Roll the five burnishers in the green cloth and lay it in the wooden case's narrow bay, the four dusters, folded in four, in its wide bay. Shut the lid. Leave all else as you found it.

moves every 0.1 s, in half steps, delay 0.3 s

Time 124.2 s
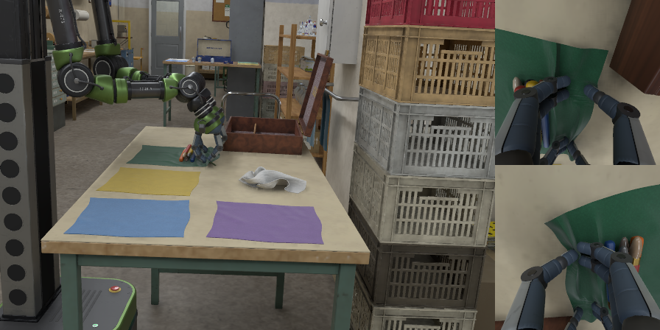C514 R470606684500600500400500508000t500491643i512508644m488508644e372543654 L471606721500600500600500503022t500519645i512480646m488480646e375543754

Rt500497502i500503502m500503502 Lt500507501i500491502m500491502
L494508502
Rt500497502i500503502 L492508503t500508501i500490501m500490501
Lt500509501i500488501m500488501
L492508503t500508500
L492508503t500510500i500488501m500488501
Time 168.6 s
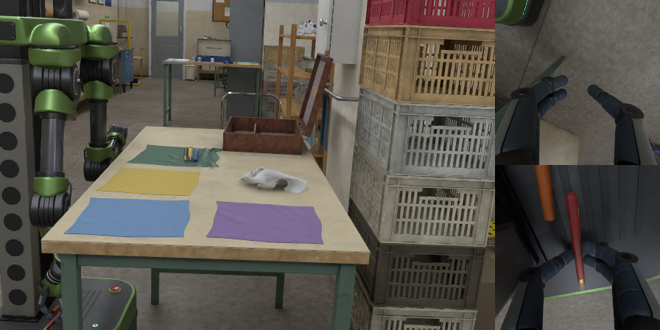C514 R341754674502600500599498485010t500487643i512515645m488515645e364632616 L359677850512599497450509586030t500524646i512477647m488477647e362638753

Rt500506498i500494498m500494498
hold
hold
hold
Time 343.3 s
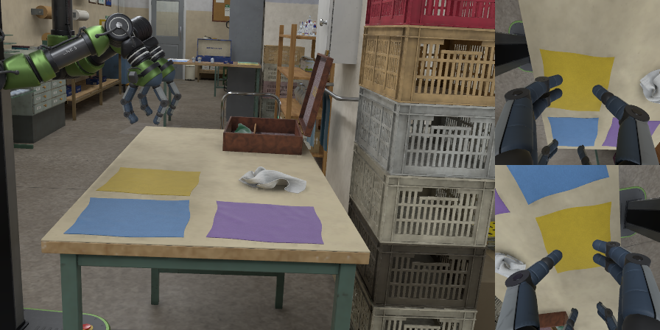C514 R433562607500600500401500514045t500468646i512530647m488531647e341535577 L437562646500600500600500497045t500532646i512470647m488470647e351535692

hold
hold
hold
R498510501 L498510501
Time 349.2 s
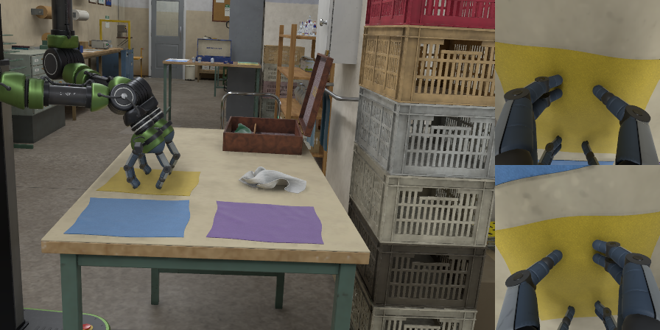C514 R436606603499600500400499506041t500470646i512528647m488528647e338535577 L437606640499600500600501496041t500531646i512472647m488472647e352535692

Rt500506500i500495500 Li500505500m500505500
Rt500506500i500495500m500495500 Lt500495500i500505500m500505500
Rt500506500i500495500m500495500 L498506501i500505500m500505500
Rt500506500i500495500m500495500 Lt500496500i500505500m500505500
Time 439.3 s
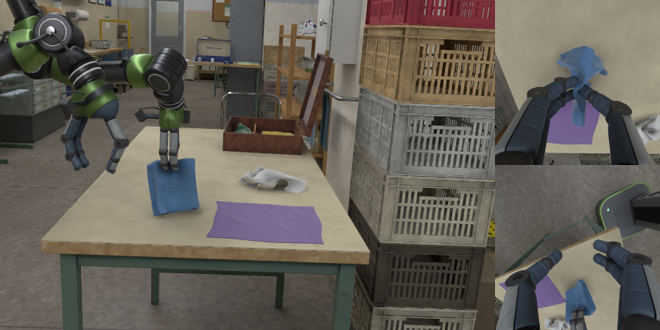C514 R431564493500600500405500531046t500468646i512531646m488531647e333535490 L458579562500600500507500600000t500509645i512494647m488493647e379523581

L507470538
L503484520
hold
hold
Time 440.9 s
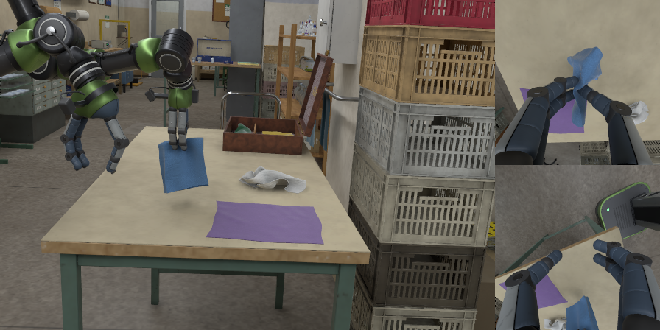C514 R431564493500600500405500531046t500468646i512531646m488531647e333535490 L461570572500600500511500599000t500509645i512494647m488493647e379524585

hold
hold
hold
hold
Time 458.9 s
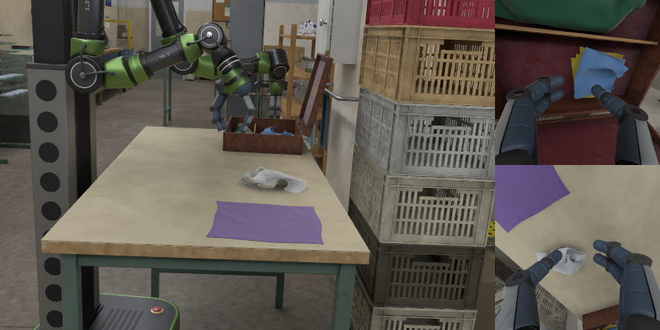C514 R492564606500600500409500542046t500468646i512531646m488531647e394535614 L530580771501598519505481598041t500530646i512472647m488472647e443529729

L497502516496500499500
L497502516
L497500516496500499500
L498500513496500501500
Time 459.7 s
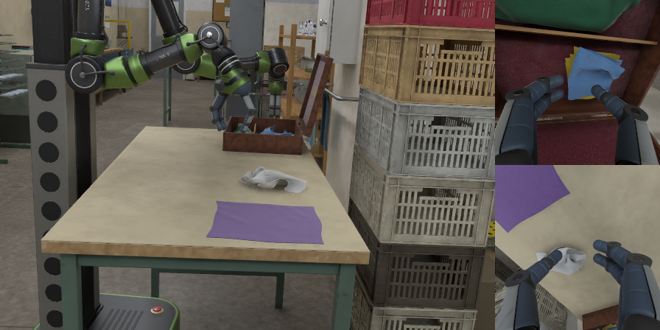C514 R492564606500600500409500542046t500468646i512531646m488531647e394535614 L530581776500599514505486599041t500530646i512471647m488472647e444529731

L499500515496500499500
L499500515
L497502516496500499500
L496502514
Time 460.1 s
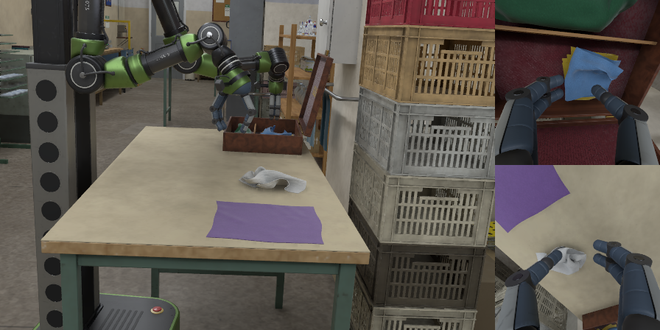C514 R492564606500600500409500542046t500468646i512531646m488531647e394535614 L530581779500599512505488599042t500530646i512471647m488471647e445528733

L496502514496500499500
L498502513
L499502515496500501500
L499502515496500501500
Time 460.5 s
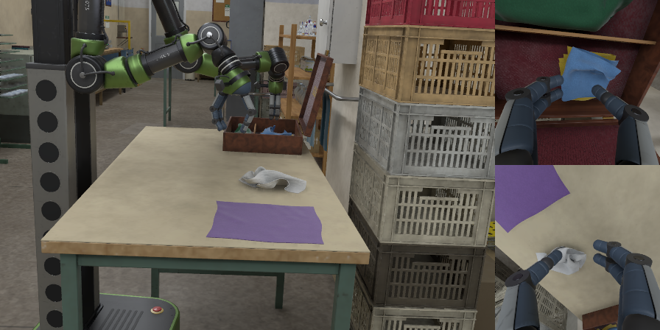C514 R492564606500600500409500542046t500468646i512531646m488531647e394535614 L530582781500600510505490599042t500530646i512471647m488471647e445528734

L497500516496500499500
L497502516496500499500i500499500
L497502516496500499500
L498502513
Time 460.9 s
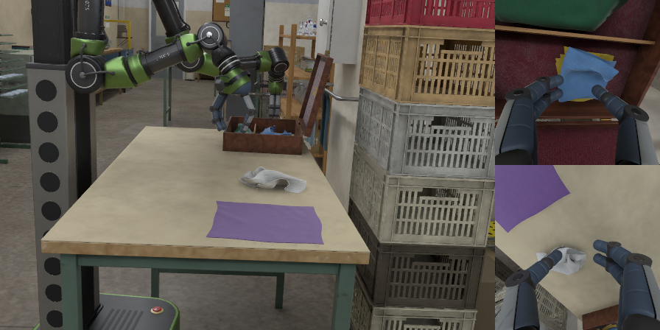C514 R492564606500600500409500542046t500468646i512531646m488531647e394535614 L530582784500600507505493600042t500530646i512471647m488471647e447527735

L498502513496500501500
L498502513
L498502513496500499500
L498504513
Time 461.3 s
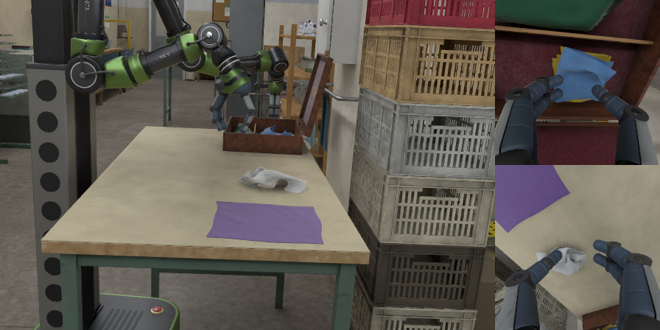C514 R492564606500600500409500542046t500468646i512531646m488531647e394535614 L530583786500600505505495600043t500530646i512471647m488471647e447527737

L497504516496500499500
L497504516m500499500
L498504513
L498506511498500501500
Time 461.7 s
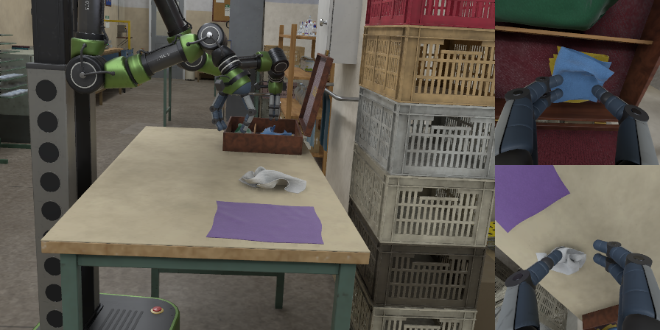C514 R492564606500600500409500542046t500468646i512531646m488531647e394535614 L530584788500600503505497600043t500530646i512471647m488471647e448526738

L498508511496500499500
L498508511
L498510507
L497510503
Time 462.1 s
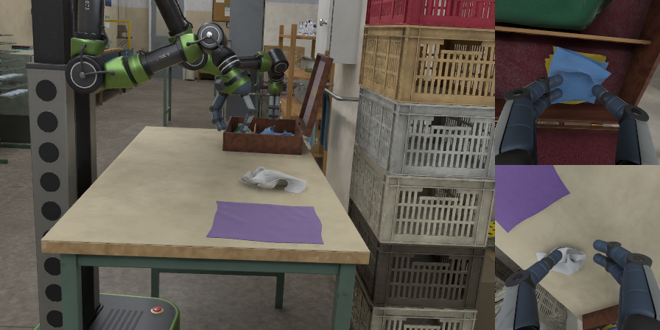C514 R492564606500600500409500542046t500468646i512531646m488531647e394535614 L530585791499600501505499600043t500530646i512471647m488470647e449526740

L498512501
L498512501
L498514501
L498514501
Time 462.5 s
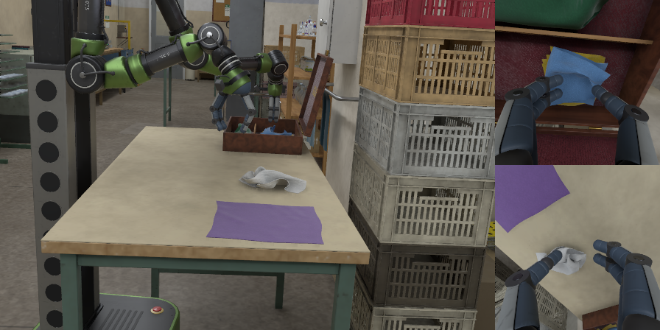C514 R492564606500600500409500542046t500468646i512531646m488531647e394535614 L530587792500600500505500600043t500530646i512471647m488470647e449525740

L498514501
L498512501
L498512501
L497514499
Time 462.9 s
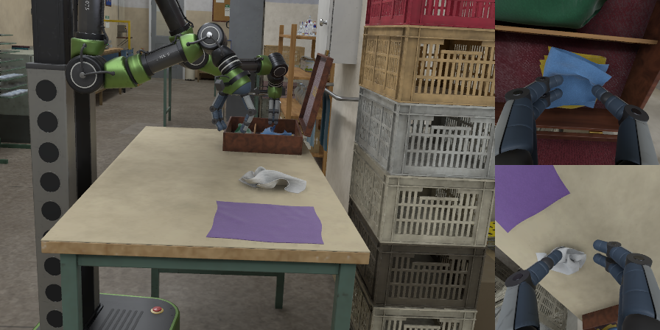C514 R492564606500600500409500542046t500468646i512531646m488531647e394535614 L530590792500600500505500600043t500530646i512471647m488470647e450525740

L497514499
L497514499
L498514501
L498514501
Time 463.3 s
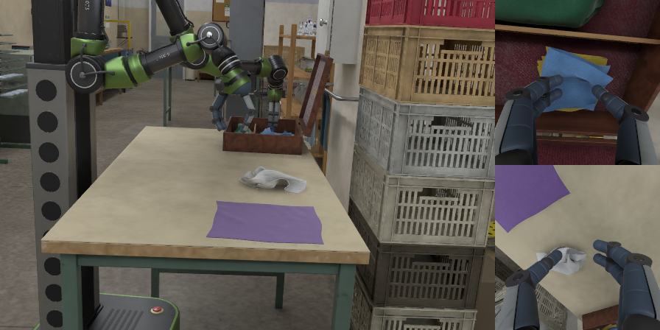C514 R492564606500600500409500542046t500468646i512531646m488531647e394535614 L530592792500600500505500600043t500530646i512471647m488470647e450525741

L498512501
L497512499
L497514499
L497514499
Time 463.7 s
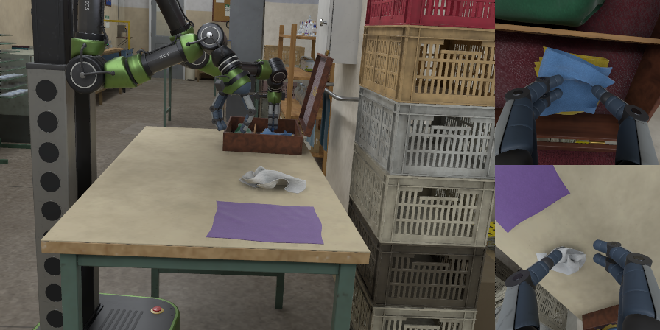C514 R492564606500600500409500542046t500468646i512531646m488531647e394535614 L530595792500600500505500600043t500530646i512471647m488470647e450525741

L499514498
L497514499
L497512499
L497512499
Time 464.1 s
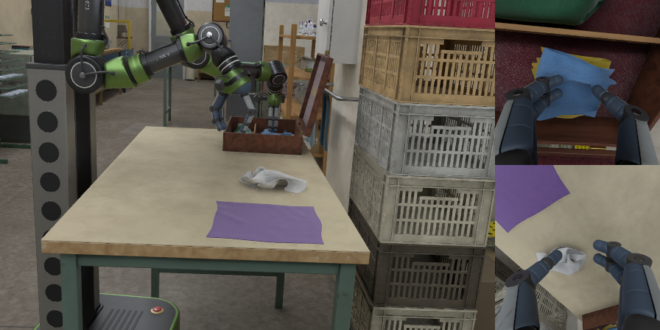C514 R492564606500600500409500542046t500468646i512531646m488531647e394535614 L530597792500600500505500600043t500530646i512471647m488470647e451524741

L497514499
L497514499
L498514501
Lt500501500
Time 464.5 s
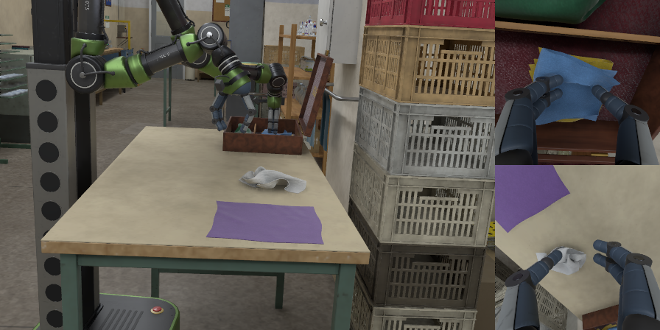C514 R492564606500600500409500542046t500468646i512531646m488531647e394535614 L530600792500600500505500600043t500530646i512471647m488470647e451524741

hold
L497502499
hold
L497500499
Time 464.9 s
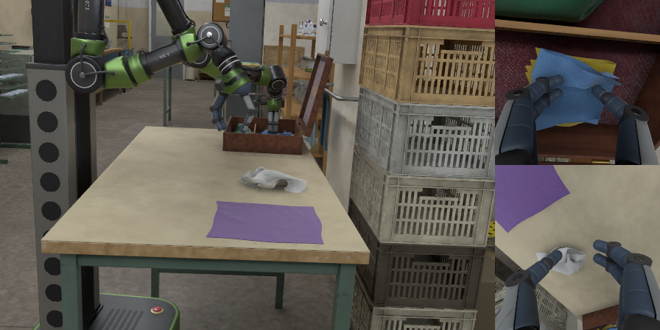C514 R492564606500600500409500542046t500468646i512531646m488531647e394535614 L530601792500600500505500600043t500531645i512471647m488470647e452524742

Li500499500
L497496499
L497488499
L499478498t500502500
L499466498
L499456498t500501500
L499448498t500499500
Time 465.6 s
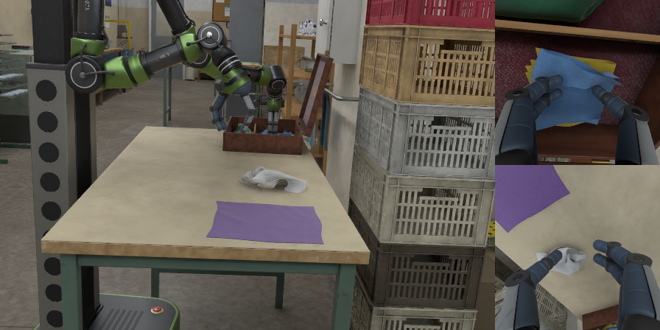C514 R492564606500600500409500542046t500468646i512531646m488531647e394535614 L530601792500600500505500600044t500531645i512470647m488470647e452524741

L496442495500502500500t500498500i500501500m500502500
L493436492500506500500t500493499i500505499m500506499
L488430485500510500500t500499500i500501500m500501500
L482426479500514500500
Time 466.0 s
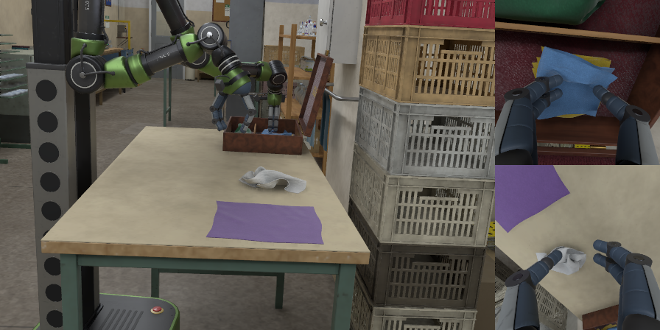C514 R492564606500600500409500542046t500468646i512531646m488531647e394535614 L530594792500600500505500600045t500532645i512470647m488470647e450525741

L478426474500518500500t500501500i500499500m500499500
L478430474500518500500
L480444477500516500500
hold
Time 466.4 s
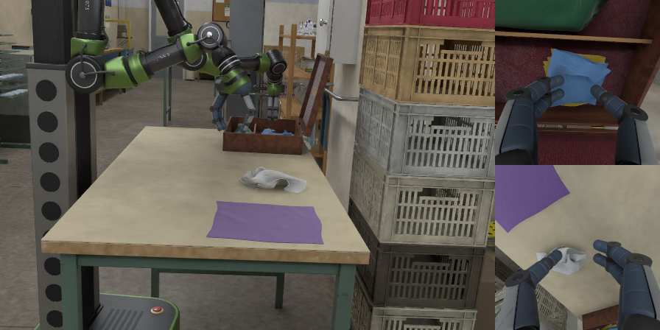C514 R492564606500600500409500542046t500468646i512531646m488531647e394535614 L528583790500600500511500599041t500530645i512472646m488472646e446527738

hold
hold
L497496499
hold
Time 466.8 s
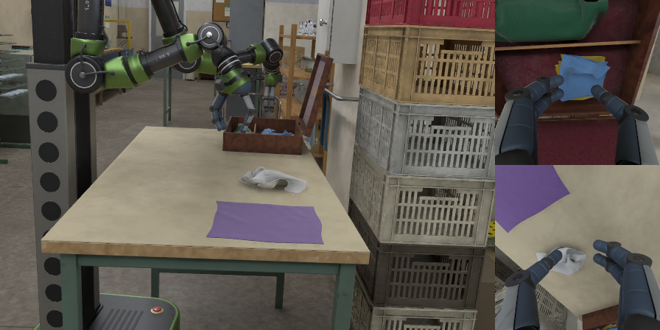C514 R492564606500600500409500542046t500468646i512531646m488531647e394535614 L526575787500600500519500598040t500529645i512472646m488472646e443529737

Rt500501500i500499500m500499500 Li500501500
Rt500504500i500498500m500497500 L499494485500506500500t500497500i500502500m500502500
Rt500502500m500498500 L502492470500512500500t500499500i500501500m500501500
Rt500503500i500497500m500497500 L504486450500518500500t500498500i500502500m500502500
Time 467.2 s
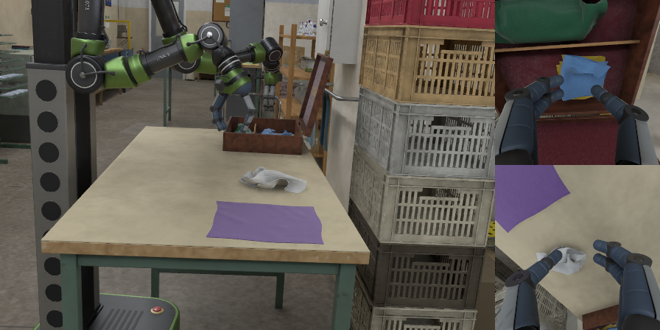C514 R492564606500600500409500542046t500468646i512531646m488531647e394535614 L525575787500600500519500598040t500529645i512472646m488472646e443529737

Rt500501500i500498500m500499500 L506484437500522500500t500501500i500500501m500500501
Rt500500499 L508482423500528500500
Rt500501500i500499500m500499500 L509478415500532500500
Ri500499500 L508476406500534500500t500500501i500501500
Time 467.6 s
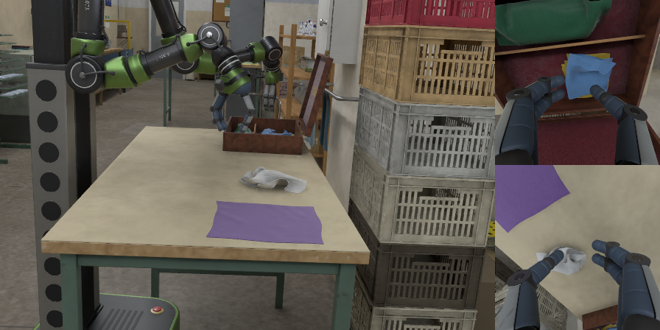C514 R492564606500600500409500542040t500471646i512529646m488529647e394535614 L526573780500600500527500596037t500527645i512473646m488474646e441530734

Ri500498500m500498500 L508476400498536501500t500499500m500501499
Rt500503500i500498500m500497500 L509476396498538501500
Rt500501500m500499500 L509478391498540501500t500499500
Rt500503500i500498500m500498500 L509478391500540500500
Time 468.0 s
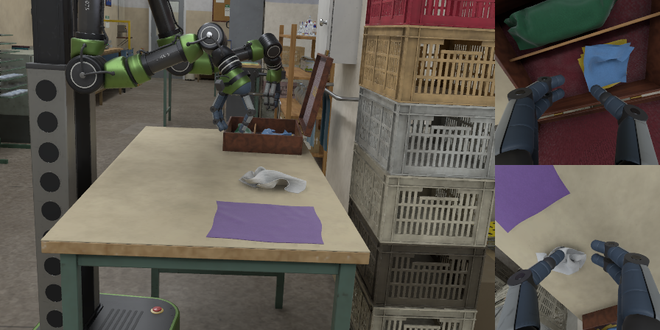C514 R492564606500600500409500542039t500472645i512528646m488528647e394535614 L528570766500600501544500590038t500528646i512473647m488473647e438531730

Rt500501500i500499500m500499500 L509478391499540498500t500499500
R501498502t500499500 L506480394497538499500
R504498507500498500500t500499500 L506482399498536501500
R513496514500496500500 L504484401498536501500
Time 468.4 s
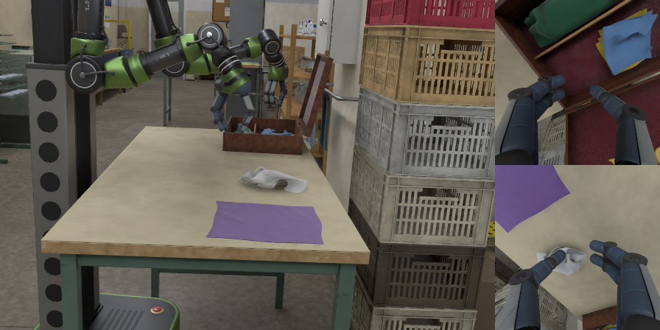C514 R492564606500600500409500542034t500474645i512526646m488526646e394535614 L529566749500600501563500578036t500527645i512473647m488474646e435532726

R520496523500494500500 L505486403500536500500
R530494532500492500500 L504488401500536500500
R538492538500490500500 L501488398497536499500
R545492544500488500500 L500488394497538499500
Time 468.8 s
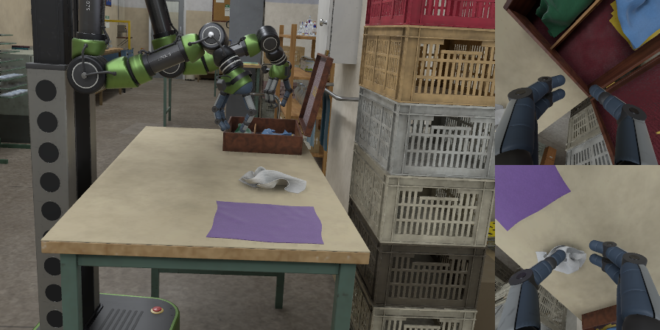C514 R494564608499600499408500540035t500473646i512526646m488525646e396535614 L530564733499600500577500564036t500527645i512473647m488474646e434532723

R551490550502488499500 L497488393498538501500
R553490556502486499500 L495488392500540500500
R555490557502486499500 L495488392500538500500
R558490558499484498500 L493490394498538501500
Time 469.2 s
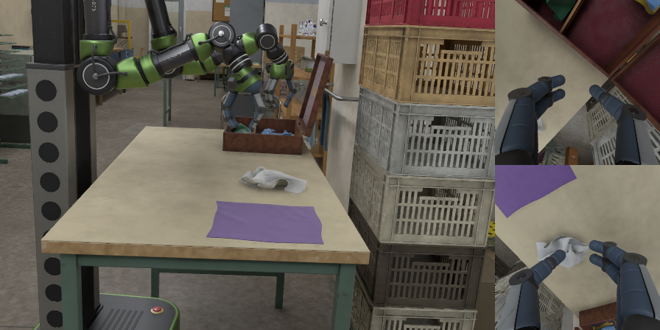C514 R501563615499600499406500535035t500473646i512526646m488525646e403535614 L531562716500600500589500546036t500527645i512473647m488474646e434532720

R559490560499486498500 L492490397498536501500
R559488560501486497500 L492490403498534501500
R558488558502486499500 L492492410499532498500
R552490554502486499500 L492492416497530499500
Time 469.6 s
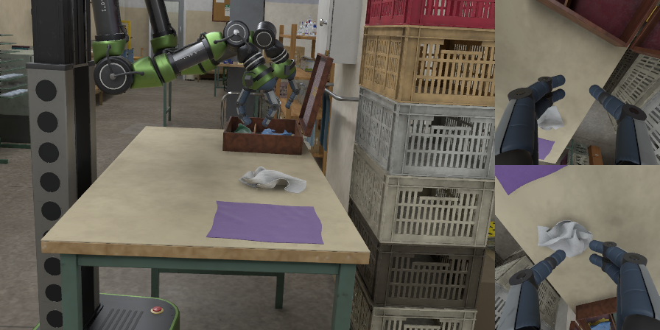C514 R511562624500600499404500527035t500473646i512526646m488525646e413534616 L530561699499600500596501526036t500527645i512473647m488474646e434532717

R548490549500486500500 L493494424498528501500
R540492543500488500500 L493494437498524501500
R536492536500490500500 L493494448500520500500
R524494526 L495496466
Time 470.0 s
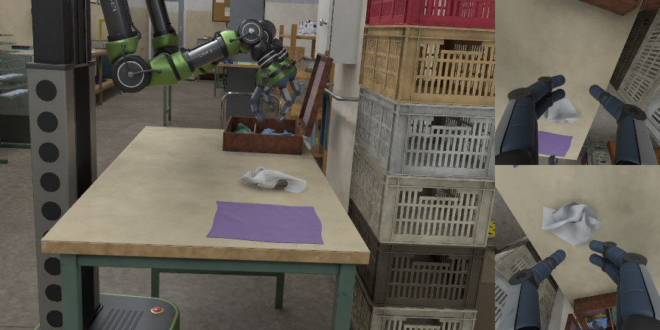C514 R520560633500600500402500519035t500473646i512526646m488525646e423533618 L529560685500600500600500509036t500527645i512473647m488474646e436531714

L495498480
hold
hold
hold
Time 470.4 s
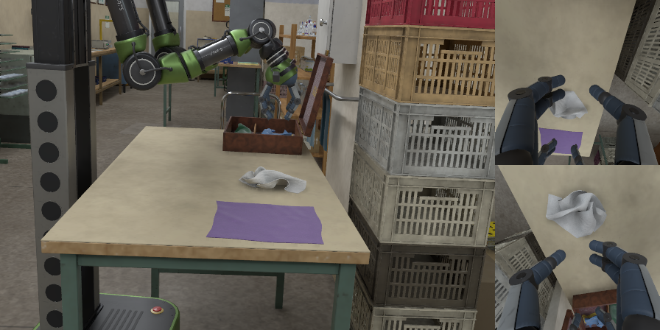C514 R525560637499600500401499515035t500473646i512526646m488525646e428531620 L528559678500600500600500501036t500527645i512473647m488474646e436531712

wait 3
R497500499
hold
hold
R497498499
hold
hold
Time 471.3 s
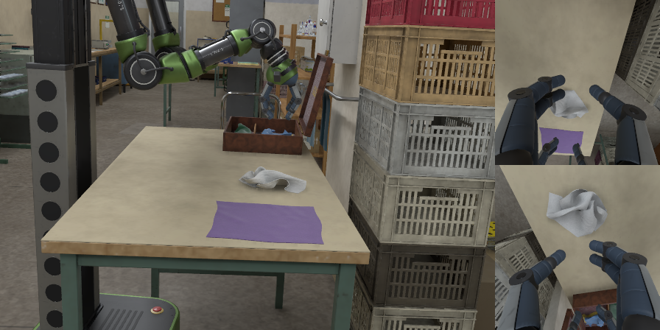C514 R525560637500600500401500515035t500473646i512526646m488525646e428531620 L528559677500600500600500501036t500527645i512473647m488474646e436531712

hold
B497497500
B492490501
B485480501
B478472502
B472465502
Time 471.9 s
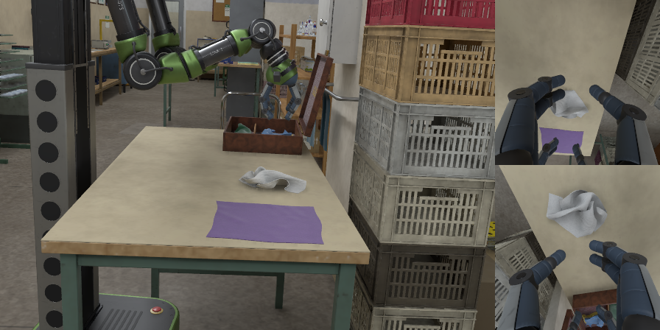C514 R524560636499600499401499515035t500473646i512526646m488525646e426531619 L527560677499600500600501501036t500527645i512473647m488474646e435531710

B467459502
R497498497 B463454503
B461450504
B460449503
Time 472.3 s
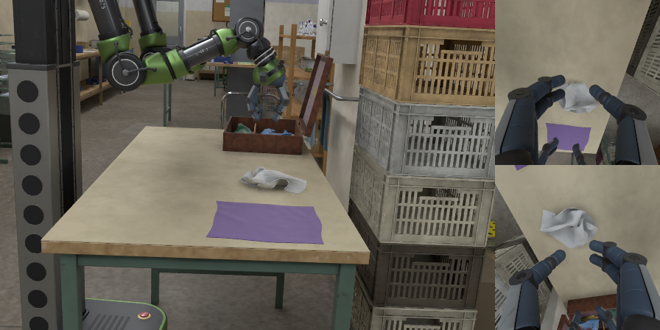C514 R511559623500600500401500514035t500473646i512526646m488525646e414531605 L514559663500600500600500501036t500527645i512473647m488474646e422531697

B459449503
B460450503
B462452503
B465456503
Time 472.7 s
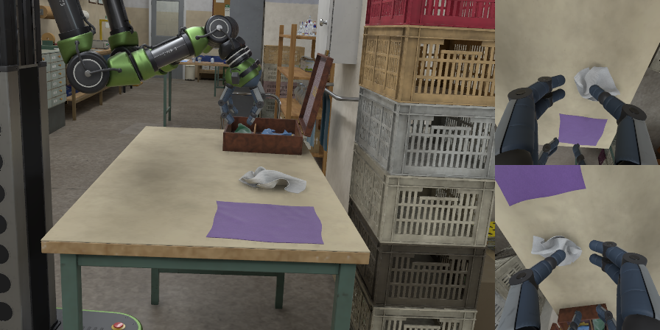C514 R492560603499600500401500513035t500473646i512526646m488525646e396531585 L495559644499600500600501502036t500527645i512473647m488474646e402531677

B469461503
B475468502
B481476501
B488485501
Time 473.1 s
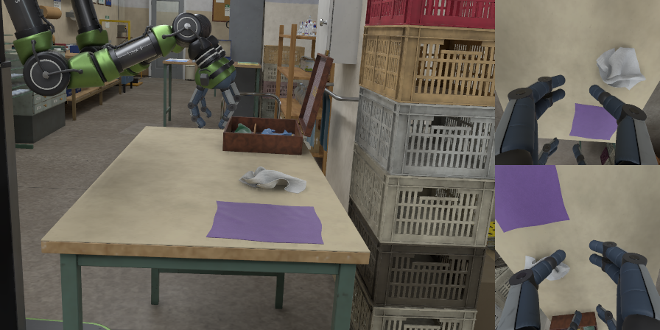C514 R475559585500600500401500512035t500473646i512526646m488525646e379531567 L477559626500600500600500503036t500527645i512473647m488474646e385531659

B494493501
B499493500
B502484500
B503471500
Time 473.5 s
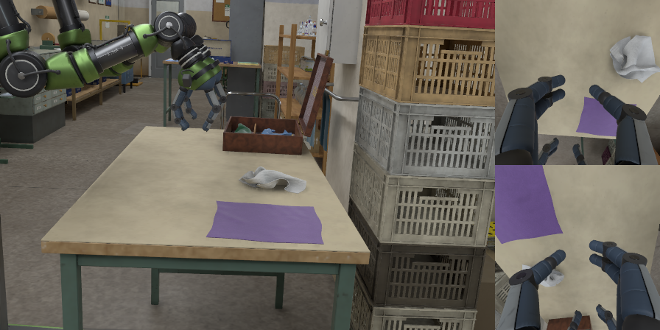C514 R469559579500600500401500512035t500473646i512526646m488525646e373531560 L471559619500600500600500504036t500527645i512473647m488474646e379531652

R495500487502500499500 B503459501
B503449501
B504443501
B504442500
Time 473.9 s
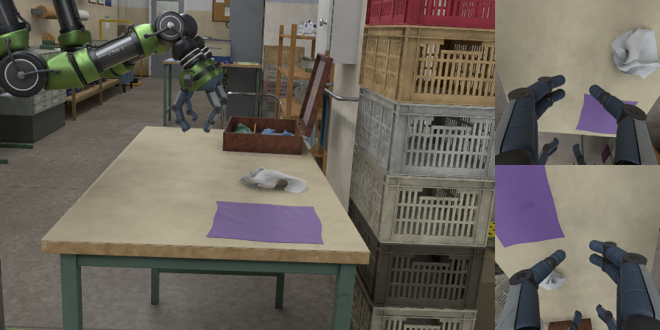C514 R470560570499600499401500512035t500473646i512526646m488525646e374531548 L472560610499600499600501504036t500527645i512473647m488474646e379531640

B504445501
B504451501
B503459501
B502470500
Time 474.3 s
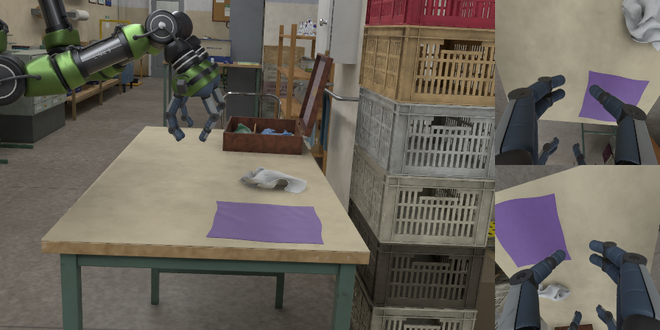C514 R470560542500600500401500512035t500473646i512526646m488525646e374531523 L472559583500600501600500504036t500527645i512473647m488474646e379531616

B501482500
hold
hold
hold
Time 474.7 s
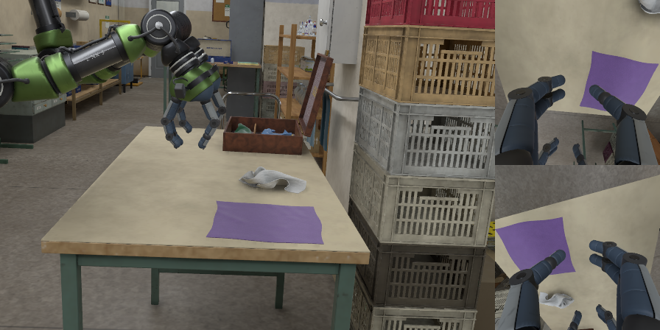C514 R471560529500600500401500512035t500473646i512526646m488525646e375531510 L473559569500600501600500504036t500527645i512473647m488474646e380531602

hold
hold
hold
hold
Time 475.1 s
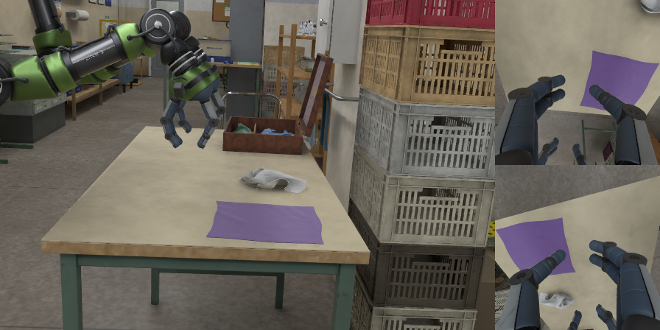C514 R471560531500600500401500512035t500473646i512526646m488525646e374531510 L473559571499600500600501504036t500527645i512473647m488474646e380531602

hold
hold
hold
R499502503 L499502503
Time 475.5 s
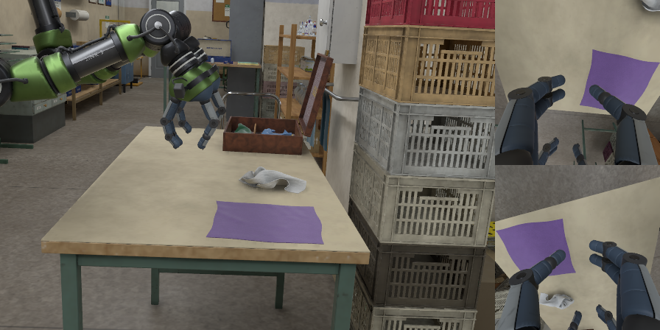C514 R471560529500600500401500512035t500473646i512526646m488525646e374531509 L473559570499600500600500504036t500527645i512473647m488474646e380531601

R498512501e503512501 L498512501e502512499
R497530499e503530501 L497530499e502530499
R497548499e500546500 L497548499e502546499
R497562499e500554500 L497562499e500554500
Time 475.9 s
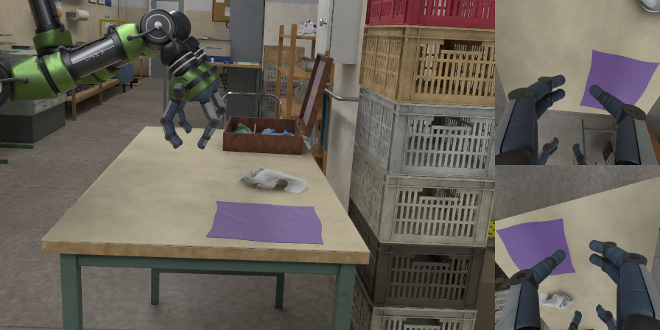C514 R471560530500600500401500512035t500473646i512526646m488525646e374531509 L473560570500600500600500504036t500527645i512473647m488474646e380531602

R498564501e500556500 L498564501e500556500
R498562501e500556500 L498560501e500556500
R498556501e502556499 L498556501e502556499
R498546501e504554501 L498546501e504554499
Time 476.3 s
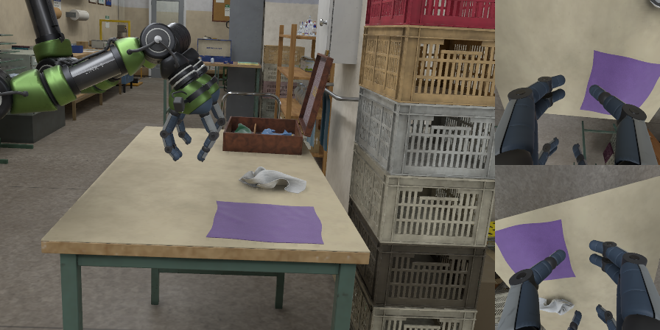C514 R471569530500600500401500512035t500473646i512526646m488525646e374539509 L473569570499600500600501504036t500527645i512473647m488474646e379539602

R497528499e507544502 L498530501e506544498
hold
hold
R498500501
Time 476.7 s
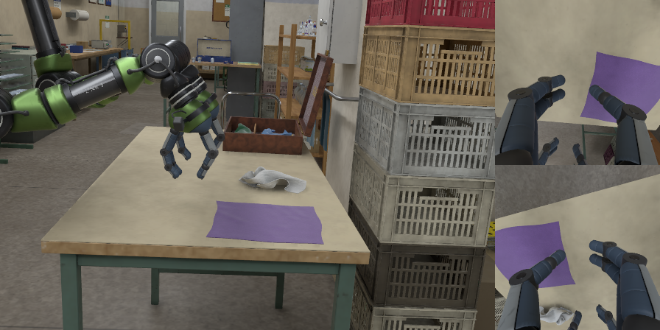C514 R471577530500600500401500512035t500473646i512526646m488525646e374548509 L473577570499600500600500504036t500527645i512473647m488474646e380548602

hold
hold
R520508502 L520508497
R545516502 L543516496
R570526501 L570526495500502500500
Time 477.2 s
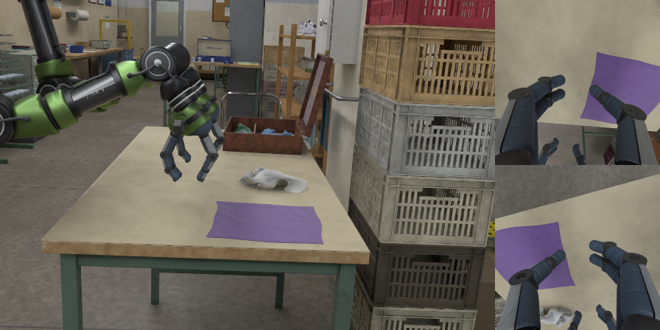C514 R471578530500600500401500512035t500473646i512526646m488525646e375549509 L473577570500600500600500504036t500527645i512473647m488474646e380549602

R585532502500498500500 L585532494
R596536503 L595538493
R601540504m500501500 L599540492500502500500
R601542504 L601542493499502498500
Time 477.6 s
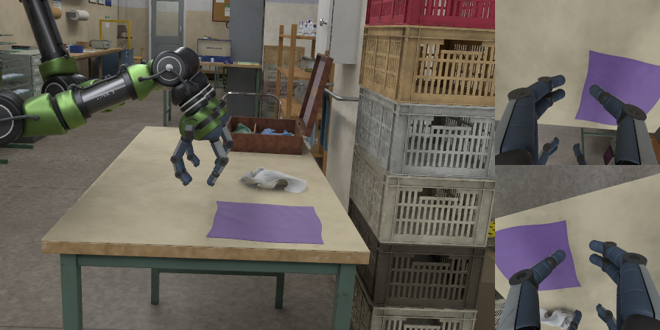C514 R480581530499600500401499511035t500473646i512526646m488525646e382547511 L482581569499600500600501503036t500527645i512473647m488474646e387546599

R598542502499498498500 L599544494499504498500
R592544502 L593544494
R583542501 L583544495
R568542500 L566542496
